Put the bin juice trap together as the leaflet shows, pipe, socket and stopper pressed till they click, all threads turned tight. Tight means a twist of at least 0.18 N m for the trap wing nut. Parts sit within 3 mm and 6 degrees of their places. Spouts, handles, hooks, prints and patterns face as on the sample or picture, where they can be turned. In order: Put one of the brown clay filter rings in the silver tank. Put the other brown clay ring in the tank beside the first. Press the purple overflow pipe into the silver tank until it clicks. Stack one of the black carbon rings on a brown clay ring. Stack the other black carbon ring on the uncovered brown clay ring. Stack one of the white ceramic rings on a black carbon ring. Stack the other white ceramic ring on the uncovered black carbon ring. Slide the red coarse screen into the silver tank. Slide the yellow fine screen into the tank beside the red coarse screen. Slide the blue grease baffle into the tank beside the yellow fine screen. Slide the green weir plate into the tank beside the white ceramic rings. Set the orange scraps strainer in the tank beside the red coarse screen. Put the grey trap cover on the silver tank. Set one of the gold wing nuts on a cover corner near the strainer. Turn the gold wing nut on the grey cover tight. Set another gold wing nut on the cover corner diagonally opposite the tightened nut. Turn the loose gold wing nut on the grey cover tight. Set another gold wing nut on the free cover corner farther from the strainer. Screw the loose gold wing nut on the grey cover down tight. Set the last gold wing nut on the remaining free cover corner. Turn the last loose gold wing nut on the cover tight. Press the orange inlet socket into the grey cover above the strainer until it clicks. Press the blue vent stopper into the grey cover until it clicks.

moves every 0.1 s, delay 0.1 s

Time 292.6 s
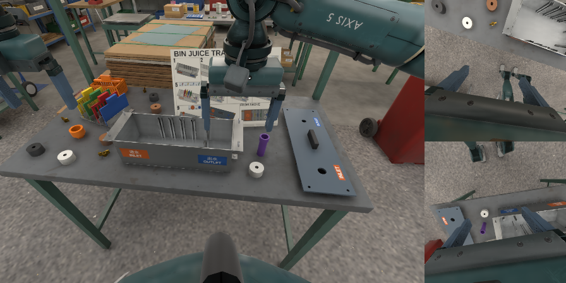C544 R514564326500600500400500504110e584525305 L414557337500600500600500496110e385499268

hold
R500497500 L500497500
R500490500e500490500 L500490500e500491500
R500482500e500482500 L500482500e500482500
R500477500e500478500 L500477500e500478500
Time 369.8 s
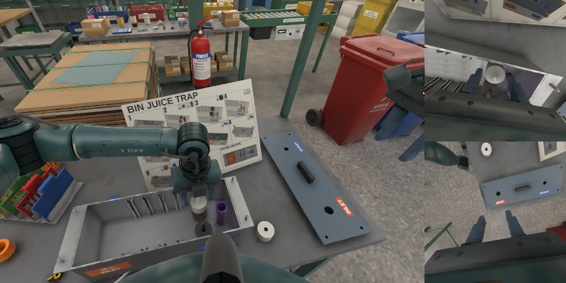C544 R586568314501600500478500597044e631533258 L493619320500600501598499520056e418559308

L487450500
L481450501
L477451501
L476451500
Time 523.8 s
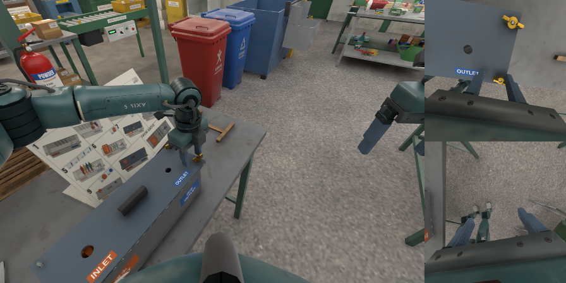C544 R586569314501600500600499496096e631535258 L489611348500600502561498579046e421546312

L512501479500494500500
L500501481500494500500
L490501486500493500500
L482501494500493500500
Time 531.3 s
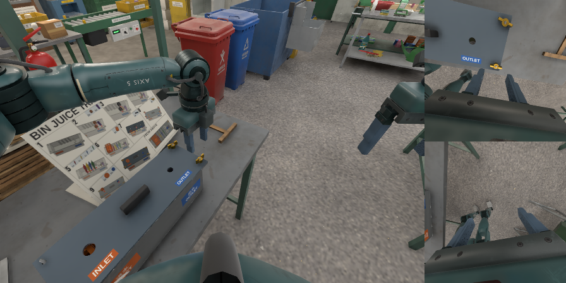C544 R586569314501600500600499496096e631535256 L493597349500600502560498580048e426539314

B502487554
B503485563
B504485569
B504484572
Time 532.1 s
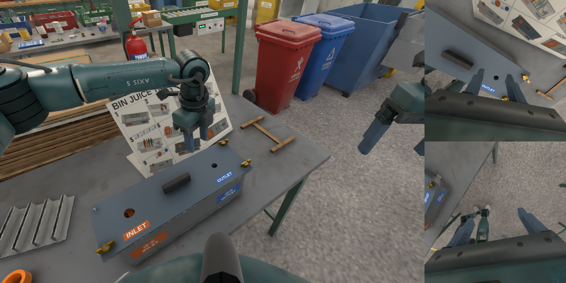C544 R586569314501600500600499496096e631535255 L493597349500600502560498580048e426539315

B502492536
B501495522
hold
hold
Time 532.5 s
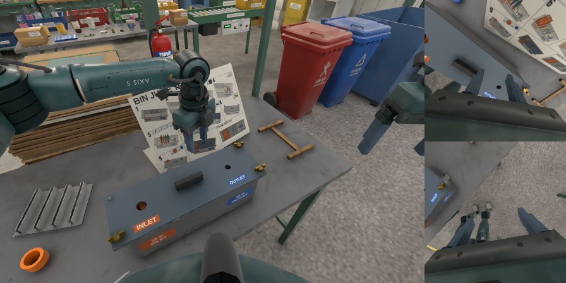C544 R586569314501600500600499496096e631535258 L493597349500600502560498580048e425539313

L488500495500494500506 B500500500
L474500489500488500500
L461500484500482500500
L453500480500478500500
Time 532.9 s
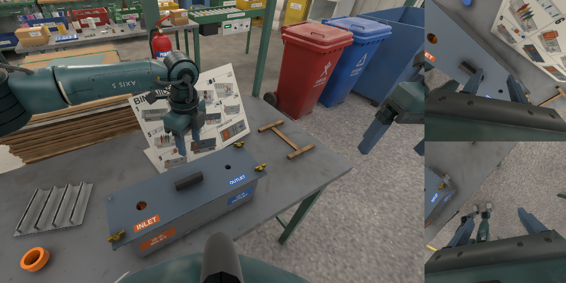C544 R586569314501600500600499496096e631535258 L485597346501600502551498586054e419539311

L449500479500476500500
L449500478499475500500
L449500478499475500500
L449500478500476501500
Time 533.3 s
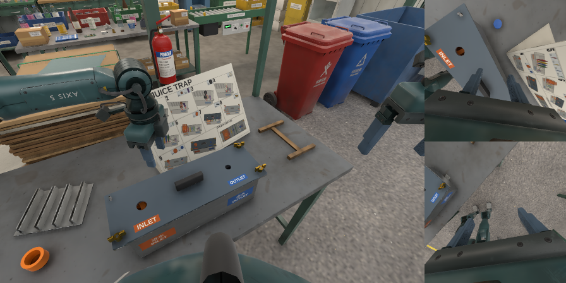C544 R586569314501600500600499496096e631535258 L463597337501600502516498599054e399539301

L449500478500476501500
L449500479499476500500
L449500479499476500500
L450500478499476500500
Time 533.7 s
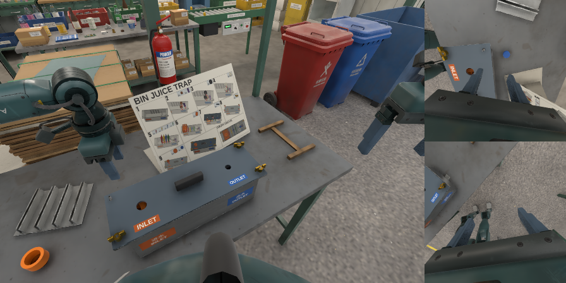C544 R586569314501600500600499496096e631535258 L443597329500600503484498599054e381540284

L450500478500476500500
L449500479500476501500
L450500479499476501500
L450501479499476500500
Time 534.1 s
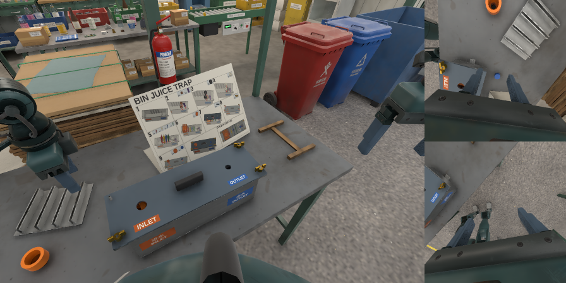C544 R586569314501600500600499496096e631535258 L418597319500600502445498584054e370540262

L449505478500476500500
L450509479500476500500
L451514480500476501500
Re501500500 L453520480499477501500e500502466
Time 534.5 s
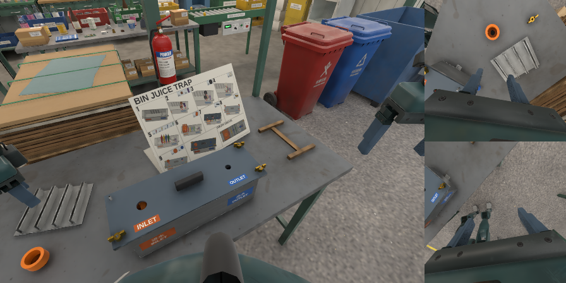C544 R586569314501600500600499496096e631535258 L396600311501600502419499558054e366540242

L455525481500478500500
L457528482500479500500
L457530481500480501500
L458530482500480501500
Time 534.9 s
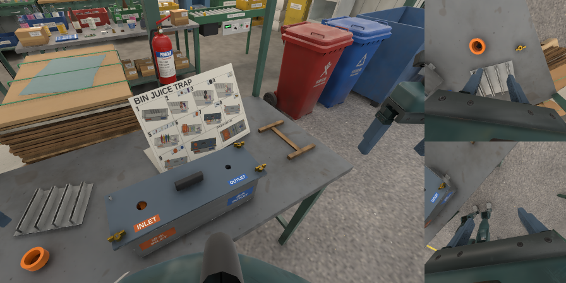C544 R586569314501600500600499496096e631535258 L376612303500600502404500528054e366540229

L458530483500480500500
L460529484500481500500
L468523486500484500500e500502498
L478515491500489501500e499503499
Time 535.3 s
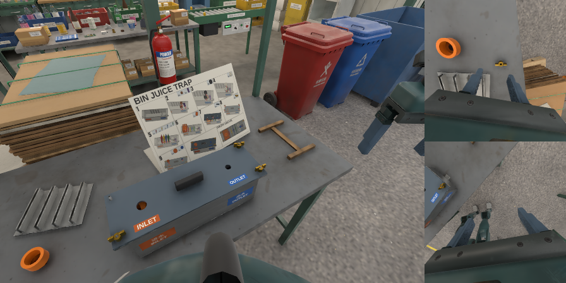C544 R586569314501600500600499496096e631535258 L358625296500600501400500499054e367539226

L489507496500494501500
L497502499
hold
hold
hold
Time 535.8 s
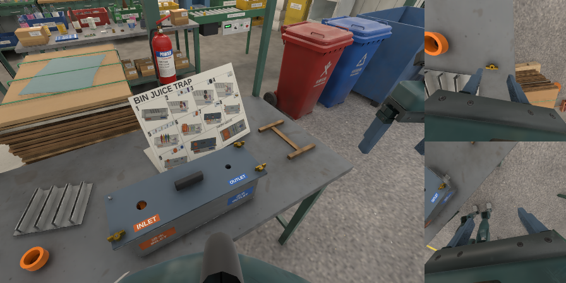C544 R586569314501600500600499496096e631535258 L354627294500600501400500491054e367539226

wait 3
L502510502500496500500
L504521505500491499500
L504529505500490499500
L504532504500492500500
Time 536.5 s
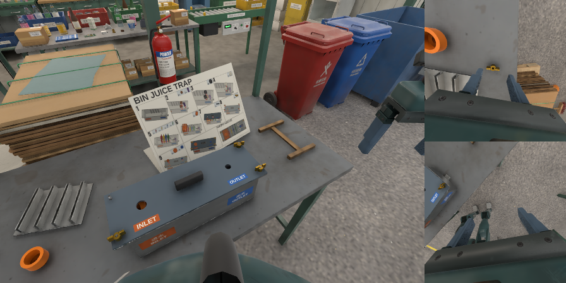C544 R586569314501600500600499496096e631535258 L355632295500600501401501485054e366540229

L502527502
L501518500
L500509500501500500500
hold
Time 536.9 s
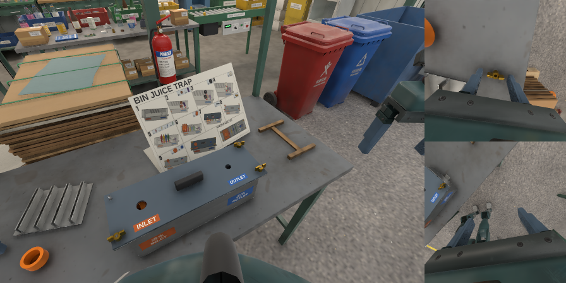C544 R586569314501600500600499496096e631535258 L356643296501600501403501478054e366541237

hold
L500499500500500500471
hold
L500500500
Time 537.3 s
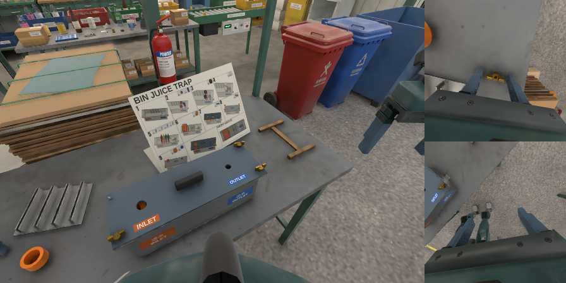C544 R586569314501600500600499496096e631535258 L356644296501600502403501478052e366541237

hold
hold
hold
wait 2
L503485501500499500500
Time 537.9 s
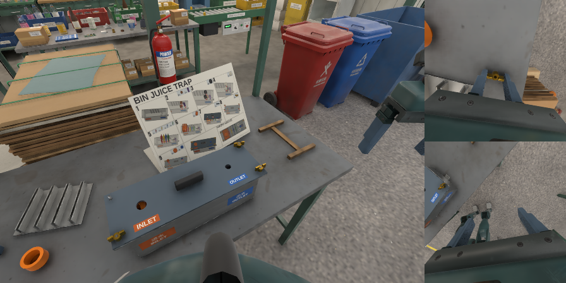C544 R586569314501600500600499496096e631535258 L356644296501600502403501478035e366541237

L507469502
L514459504500497500500
L522455506500495500500e502499479
L525452508500494500500e501500483
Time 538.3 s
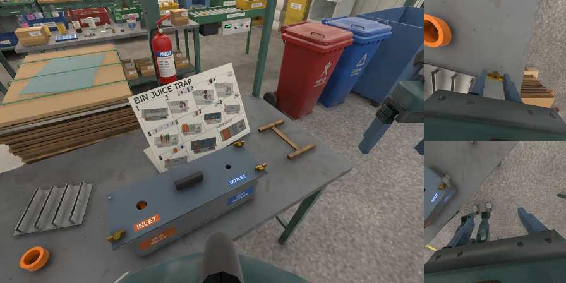C544 R586569314501600500600499496096e631535258 L360632297501600502403501475035e366539230

L526452508499494500500e502501489
L528453508499494500500e501501495
L529455508500493499500e500502499
L534460510500492499500e498501506
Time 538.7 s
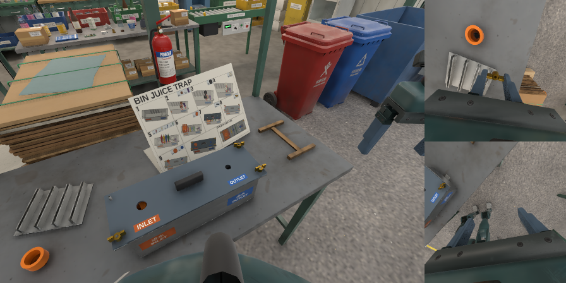C544 R586569314501600500600499496096e631535258 L371612300500600502406500467035e367540225

L540466512499492500500
L546477514499491500500
L550487515500490499500
L553496515500490499500
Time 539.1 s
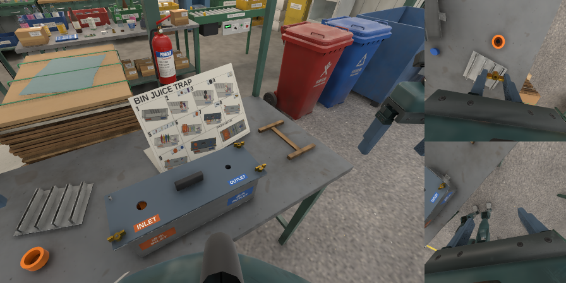C544 R586569314501600500600499496096e631535258 L388596304500600502411500455035e366540230

L553502515500490500500
L552508515500490500500
L551512515500490499500
L550515515500490499500e509501548
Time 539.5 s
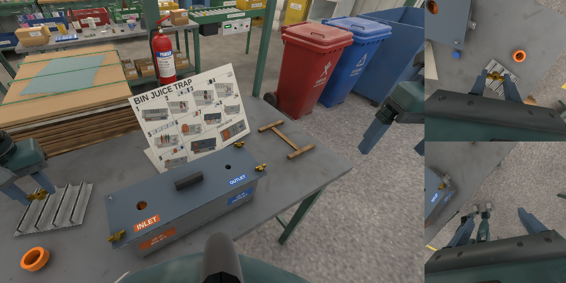C544 R586569314501600500600499496096e631535258 L411597310500600502418501442035e366540248

L548517514501490500500e513501548
L539516512501492500500e514502540
L528512508500494499500
L515506504
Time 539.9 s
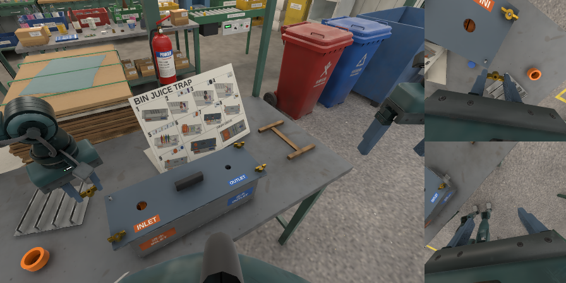C544 R586570314501600500600499496096e631535258 L431604316500600502427501432035e372541268

L504502501500499500500
hold
hold
hold
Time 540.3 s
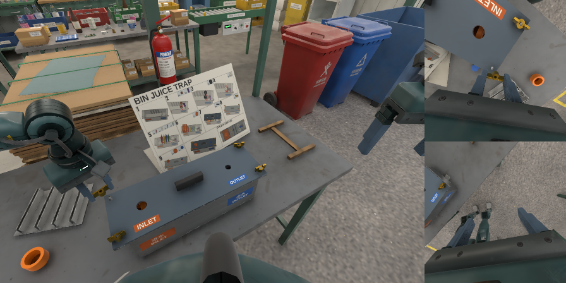C544 R586569314501600500600499496096e631535258 L435605317500600502429502429035e374541272

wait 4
L500499500
hold
hold
hold
Re499505502 L503507503e502507504
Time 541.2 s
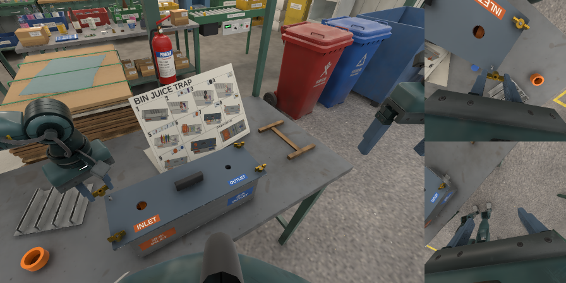C544 R586569314501600500600499496096e631535258 L435605317500600502429501429035e374541271

L506514505
L505513504
L501510502501499500500
L500509500
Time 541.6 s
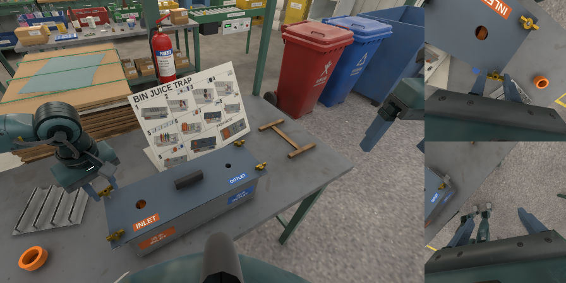C544 R586568314501600500600499496096e631535258 L437608318500600502429501429035e375542274

L500508499
L500505500
hold
hold
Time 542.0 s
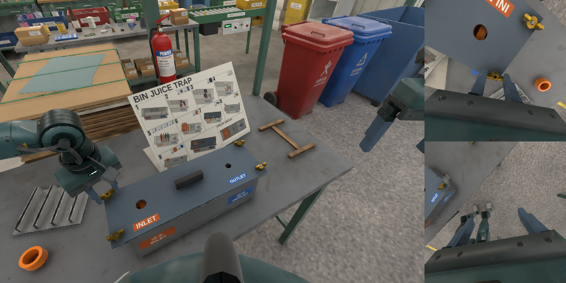C544 R586568314501600500600499496096e631535258 L437611318500600502430502429035e375543274

hold
L500503500
L500506500500503500500
L500505500500520500500
L500503500500537501500
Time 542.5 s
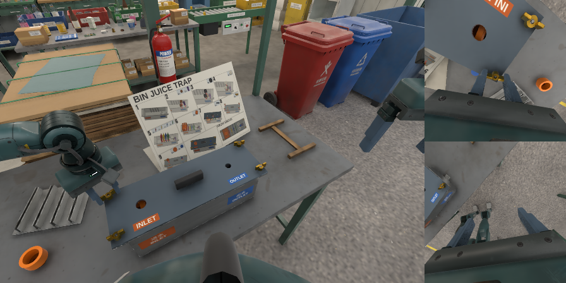C544 R586568314501600500600499496096e631535258 L437612318501600502426502433035e375544274

L500503500500545501500
L500503500500543500511e500496501
L500503500500527500500
L499501500500510500500
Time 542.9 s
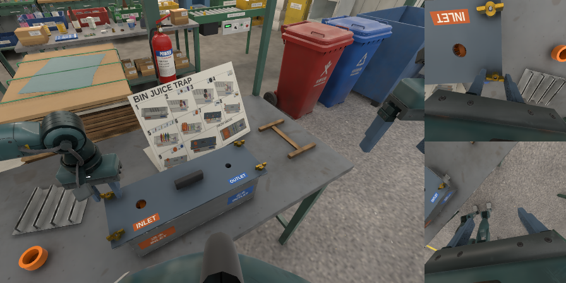C544 R586568314501600500600499496096e631535258 L437612318501600502401501487044e375543274

hold
L500499499
L501495493
L503492488
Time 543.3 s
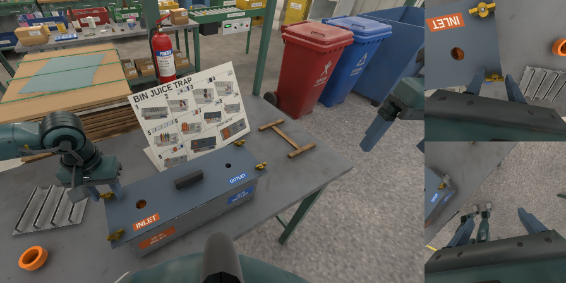C544 R586567314501600500600499496096e631535258 L437612318501600502400501491046e375543274

L509493490
L514497498
L508499510500498500500
L498500519500495500500
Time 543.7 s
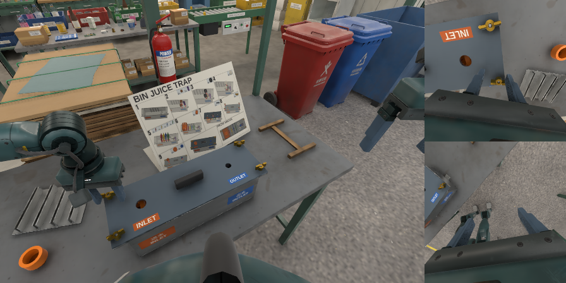C544 R586567314501600500600499496096e631535258 L441610315501600502400501490046e375542275

L499500524500493500500
L504500524500493500500
L512500515500493500500
L517500504501493500500
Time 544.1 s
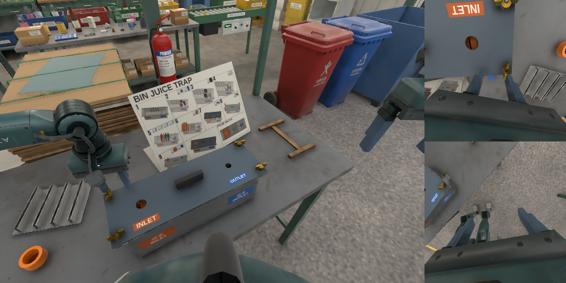C544 R586567314501600500600499496096e631535258 L441610324500600501402501480046e379543280

L517500493501493500500
L513500484500494500500
L506500479499494500500
L497500480500493500500
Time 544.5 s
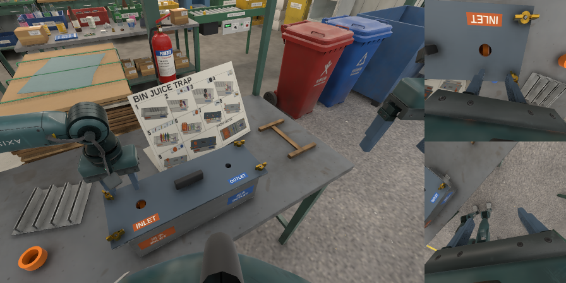C544 R586568314501600500600499496096e631535258 L447610320500600502404501471046e381543284

L488501487500492499500
L481501496499492500500
L480501507499493500500
L482500518500493500500
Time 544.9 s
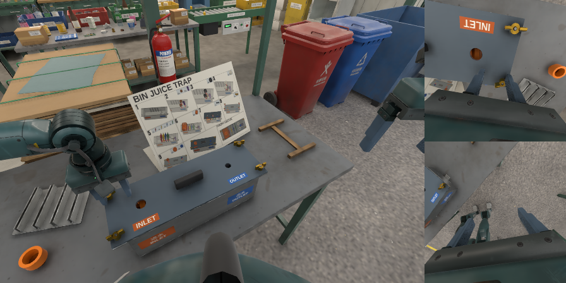C544 R586568314501600500600499496096e631535258 L442610316501600502408501461046e377543278

L490500524500493501500
L499500524500494501500
L509500516501494500500
L515500508501493500500e509497514
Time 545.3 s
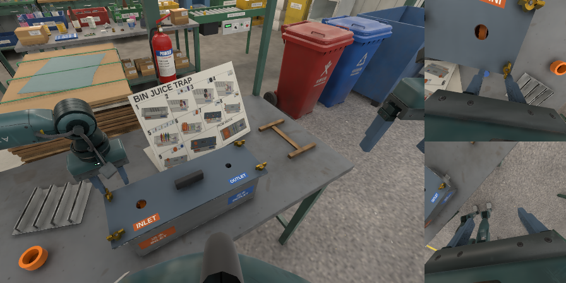C544 R586567314501600500600499496096e631535258 L440610325500600501413501451046e378543280

L518500498501493500500e509498512
L517500488500494500500
L510500481500493499500
L502501480500493500500
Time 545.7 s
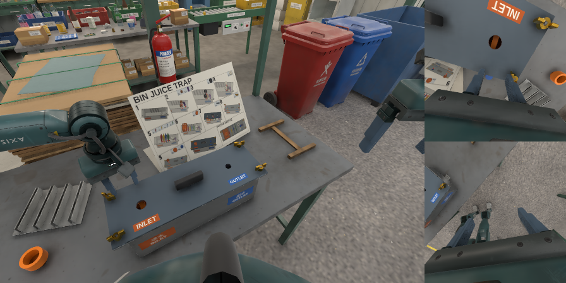C544 R586568314501600500600499496096e631535258 L446611323500600502418501443046e381544284

L491501485500493500500
L482501491499493500500
L479500503499493500500
L479500514500493501500
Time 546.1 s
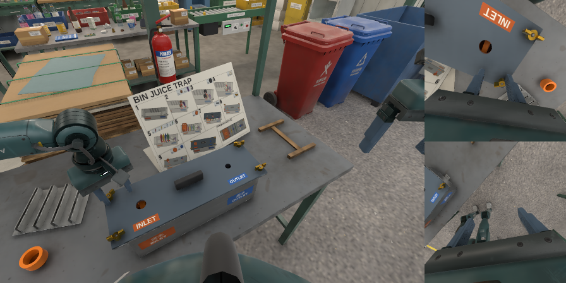C544 R586568314501600500600499496096e631535258 L442611318501600502424502435046e378544279

L484500520500493501500
L493500522500494500500
L505500518500494500500
L514500512501493500500
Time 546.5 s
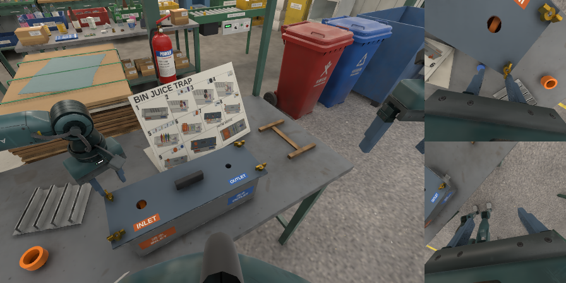C544 R586568314501600500600499496096e631535258 L438611326501600501431501427046e378544279

L519500502501493500500
L519500493500493500500
L514500485500494500500
L506500481500494500500
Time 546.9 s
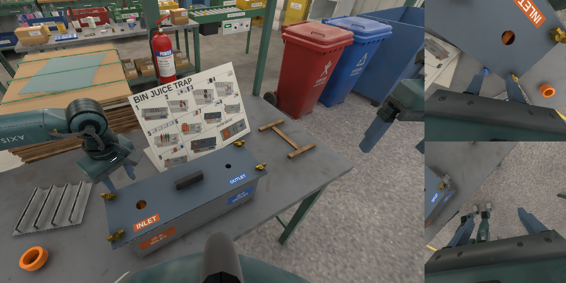C544 R586568314501600500600499496096e631535258 L445611326500600502439502420046e381545283

L494500484500493500500
L485501488500493500500
L479501497500493500500e489494484
L474500508500493501500
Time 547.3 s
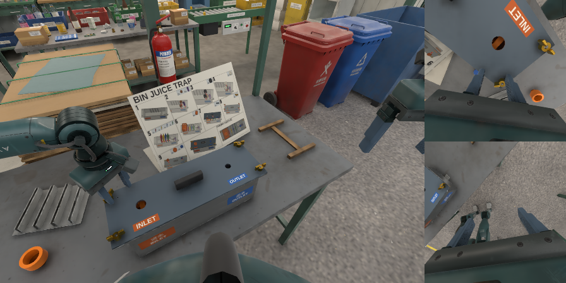C544 R586568314501600500600499496096e631535258 L442611320501600502447502415046e378545280

L479500516499493501500
L488500519500493500500
L501500518501493500500
L511500515501493500500
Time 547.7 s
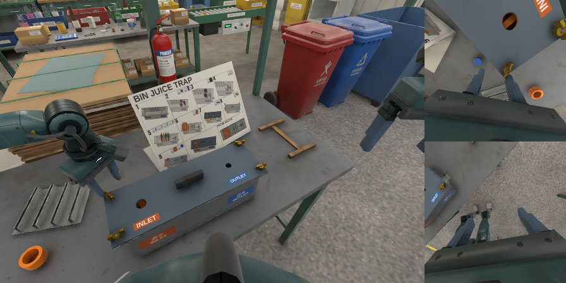C544 R586567314501600500600499496096e631535258 L435611326501600501457502410046e377543277

L518500507500494500500
L521500498500494500500
L518500489501493500500
L511500483500493500500
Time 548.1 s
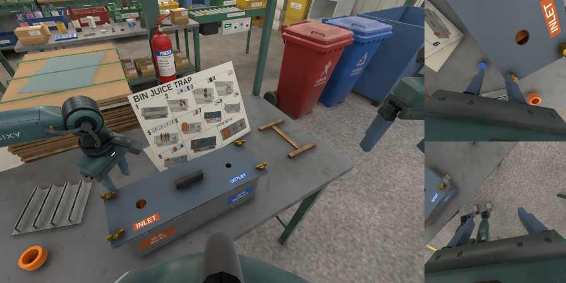C544 R586567314501600500600499496096e631535258 L442610327500600502466502406046e380544283

L498500483500493500500
L489501484500494500500
L489501483499496500500
L491502485
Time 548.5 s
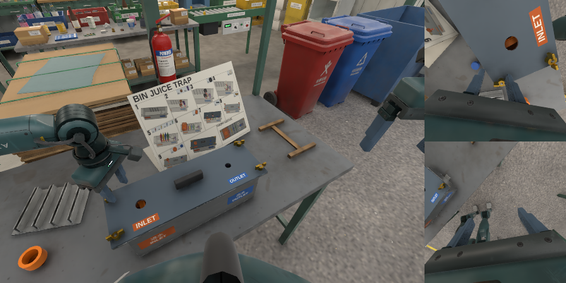C544 R586567314501600500600499496096e631535258 L441611321500600503475503403046e378544280

L491504492
L488506500
L491504502
hold
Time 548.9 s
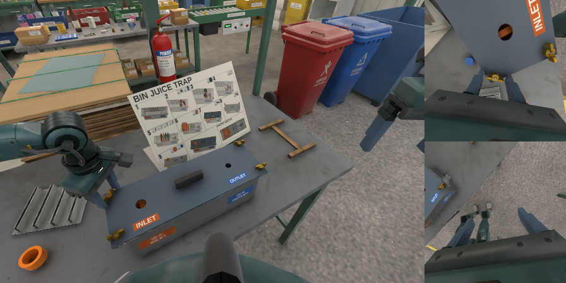C544 R586567314501600500600499496096e631535258 L437612318500600502476502403046e375544275

hold
L500500500500500500479
hold
hold
hold
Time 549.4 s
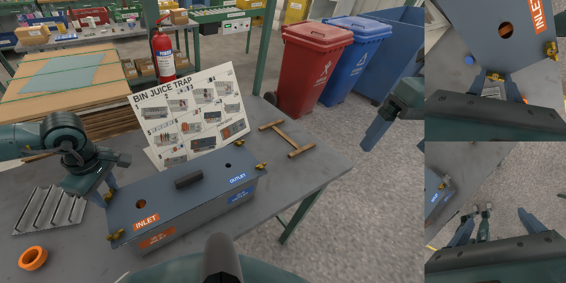C544 R586567314501600500600499496096e631535258 L437612318500600502476502403036e375544274

L500500500500503500500
L500500500500520500500
L500500500500538500500
L500500500500544500500e500495501
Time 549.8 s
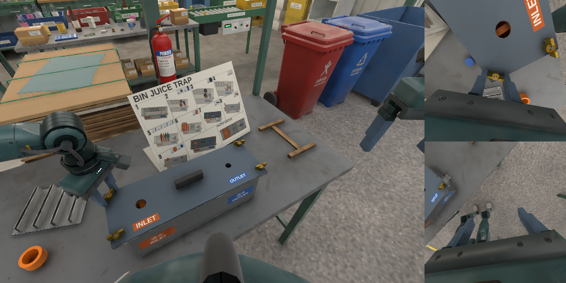C544 R586567314501600500600499496096e631535258 L437612318500600502464502407035e375544274

L500500500500542500500
L500500500500536500500
L500500500500529500500
L500500500500518500500
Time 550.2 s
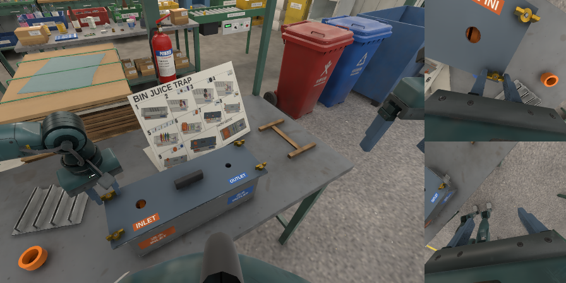C544 R586567314501600500600499496096e631535258 L437613318500600502417501444035e375543275

hold
hold
L500500500500501500513
hold
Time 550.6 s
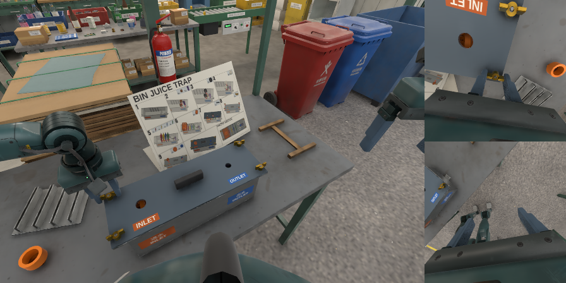C544 R586567314501600500600499496096e631535258 L437613318500600502410501457035e375543275

hold
L500500500500501500500
L500498500
L500485500
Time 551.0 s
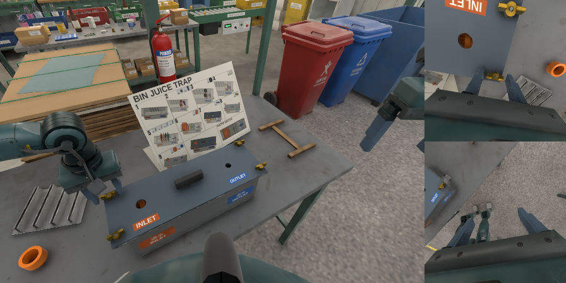C544 R586567314501600500600499496096e631535258 L437613318500600502409501458048e375543275

L499471498500500500520
L497467487
L494471475
L489482462500499500500
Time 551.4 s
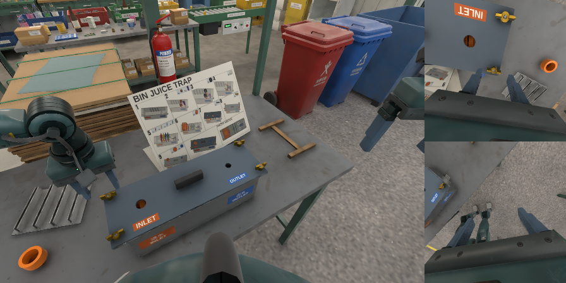C544 R586567314501600500600499496096e631535258 L436603316500600502409501458058e374540271

L483494455
L471500460499499500500
L460501472499499500500
L452503487
